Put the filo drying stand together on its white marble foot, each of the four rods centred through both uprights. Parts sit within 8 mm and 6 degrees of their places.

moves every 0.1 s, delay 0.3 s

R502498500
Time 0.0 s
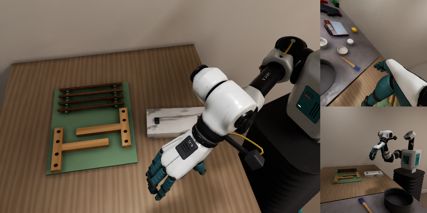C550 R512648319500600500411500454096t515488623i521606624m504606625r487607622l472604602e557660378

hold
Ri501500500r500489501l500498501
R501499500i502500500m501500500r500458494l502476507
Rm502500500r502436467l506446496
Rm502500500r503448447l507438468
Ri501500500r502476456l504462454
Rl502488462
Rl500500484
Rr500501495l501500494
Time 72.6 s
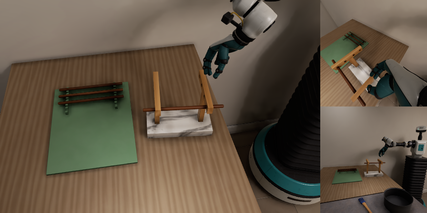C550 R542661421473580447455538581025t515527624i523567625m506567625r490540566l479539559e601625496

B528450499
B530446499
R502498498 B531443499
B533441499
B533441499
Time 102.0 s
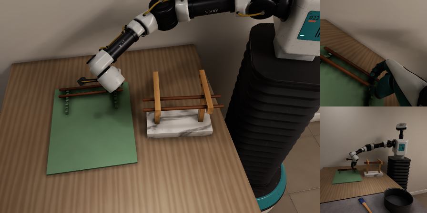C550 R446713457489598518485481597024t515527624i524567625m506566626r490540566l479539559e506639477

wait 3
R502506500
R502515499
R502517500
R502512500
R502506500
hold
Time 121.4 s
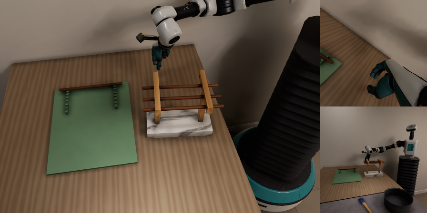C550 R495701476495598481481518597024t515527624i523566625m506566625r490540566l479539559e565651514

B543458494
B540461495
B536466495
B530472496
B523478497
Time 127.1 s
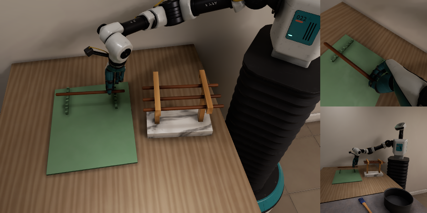C550 R451705443488587452477544587006t516541624i521563627m503560626r490540566l479539559e515656503

B484523492
B479528490
B476533487
R501498501 B474538485
B471541484
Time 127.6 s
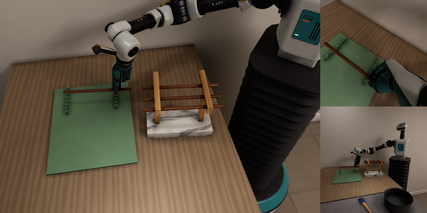C550 R459705446487587453479544587006t516541624i521563627m503560626r490540566l479539559e524655506

B469544484
B467547482
B465549481
B464550481
B465550481
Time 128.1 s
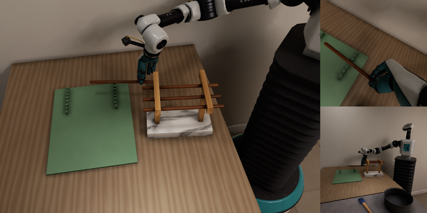C550 R485705457485587453484544588006t516541624i521563627m503560626r490540566l479539559e553656513

B466549481
B466548482
B467547483
B470543484
B472540485
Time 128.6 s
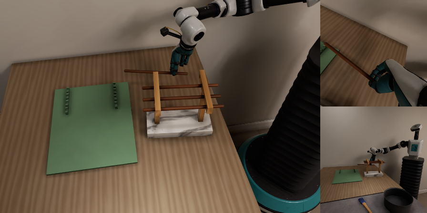C550 R519705470481587454490544589006t516541624i521563627m503560626r490540566l479539559e590656520

B474536486
B477532488
B481527490
B485521492
B489515494
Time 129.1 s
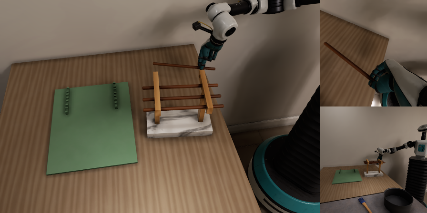C550 R548705478478587456496544589006t516541624i521563627m503560626r490540566l479539559e623656524

B493510496
hold
hold
hold
hold
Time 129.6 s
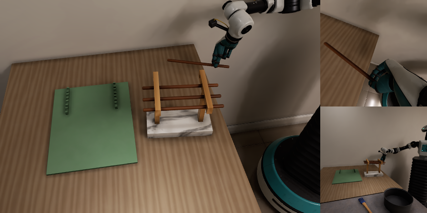C550 R562705481477587456498544590006t516541624i521563627m503560626r490540566l479539559e637656525

hold
hold
hold
hold
hold
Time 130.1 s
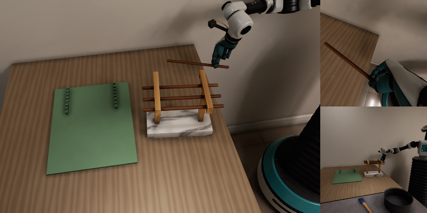C550 R561705481477587456498544590006t516541624i521563627m503560626r490540566l479539559e638656525

R507491492498499500500
R514481484497497501500
R522471476495496502500
R528465470493495502500
R532462467492494502500
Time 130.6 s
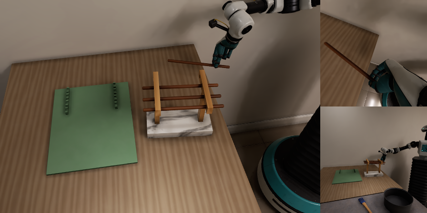C550 R562705481477587456498545589006t516541624i521563627m503560626r490540566l479539559e638655525

R534460465492494502500
R535460466491494502500
R536460466490494503500
R540465465488493502500
R543476466486494499500
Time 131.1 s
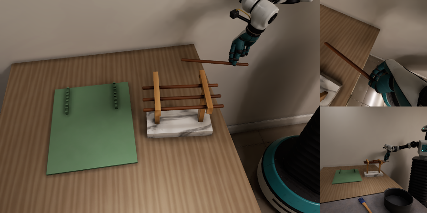C550 R575688466478581445489554583006t517541624i521563627m503560626r490540566l479539559e637647531

R536498469485496492500
R523517473485498486500
R502518482489499488500
R487509492495500494500
R489503496
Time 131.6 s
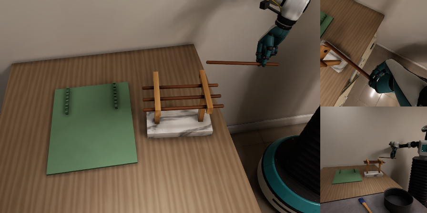C550 R597673446485565426482572567006t517541624i521563627m503560626r490540566l479539559e638639535

R497500497
hold
hold
R501498499500499503500
R501498499500498506500
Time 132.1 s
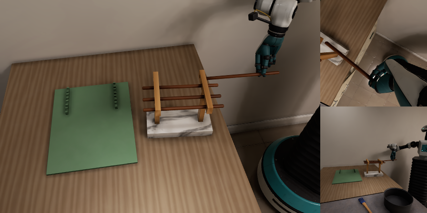C550 R596678441493559419490580559006t517541624i521563627m503560626r490540566l479539559e638649531

R502498499500498507500
R502498499500498506500
hold
R501499498500499501500
R501499498
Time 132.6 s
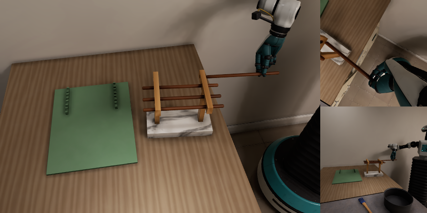C550 R596678441491558419483579559006t517541624i521563627m503560626r490540566l479539559e638645533

hold
hold
R500498498
R498499497
R495499497501500501500
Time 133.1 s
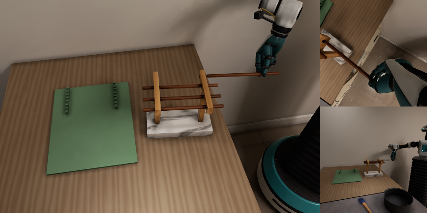C550 R596678441490558419480579558006t517541624i521563627m503560626r490540566l479539559e639643534

R493499498
R489498498500500500500
R485498498
R478498497
R471499497
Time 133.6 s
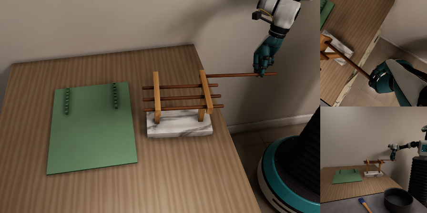C550 R593678441490558419480578559006t517541624i521563627m503560626r490540566l479539559e638647532

R465499497
R460499496
R458499496
R458498496
R461498497
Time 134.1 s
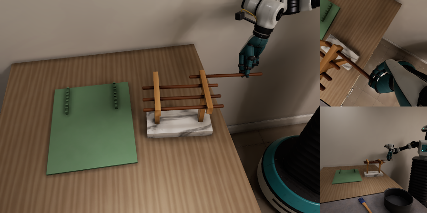C550 R580678440491558419480579559006t517541624i521563627m503560626r490540566l479539559e636656522

R466498498
R473498498
R480498499
R486498499
R490497500
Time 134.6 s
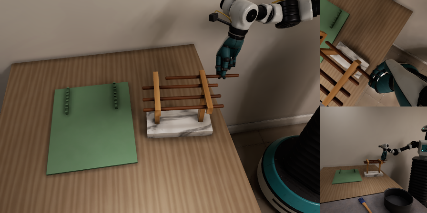C550 R557678438491558419480579559006t517541624i521563627m503560626r490540566l479539559e630658504

R491498500
R491498500
R494498499
hold
hold
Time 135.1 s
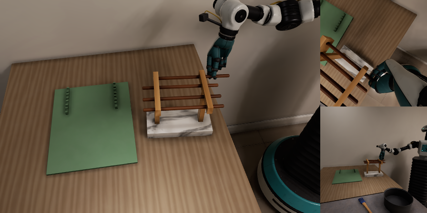C550 R549679438491558419480578559006t517541624i521563627m503560626r490540566l479539559e627655497

hold
hold
hold
R502497501
hold
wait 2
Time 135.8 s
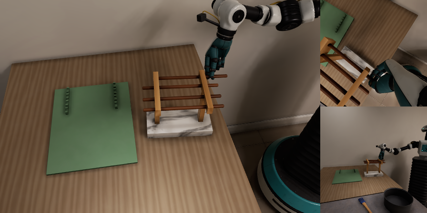C550 R548678438490558419480578559006t517541624i521563627m503560626r490540566l479539559e627654495

R501501501t498501499i500495499m501495498
R499504502t499500500i500499500m500499500
R500503502t500498500i500502500m500502500
R504501501t500498499i499506500m499506500
R513499500t500490499i500510499m500511499
R524497500t499489500i502504499m502506500
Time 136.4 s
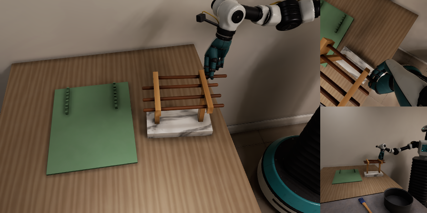C550 R547679438490558419480578559008t516538625i521563627m503560626r490540566l479539559e627654496

R535496501i503500499m503502499
R541496501i502497499
R539496501i501497499m501498499
R532495500i501498500m501499500
R520492496
